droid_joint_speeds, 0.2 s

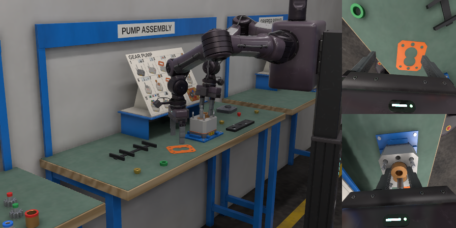R joints 101 10 -111 100 -59 5 101, 423 59 961, 4 17 -98, -98 19 0, 38. L joints 105 65 -125 107 -68 0 -7, 429 343 922, 0 1 -100, 69 -72 -1, 108. Torso joints 790. Base. Camera -281 1793 1444, 44 -86 -26, -89 -46 1

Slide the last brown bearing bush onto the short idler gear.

[-0.06, -0.02, -0.03, -0.03, 0.03, -0.05, -0.02, 0.80, 0.00, 0.00, 0.00, 0.00, 0.00, 0.00, 0.00, 0.02, 0.000, 0.000, 0.000, 0.00]
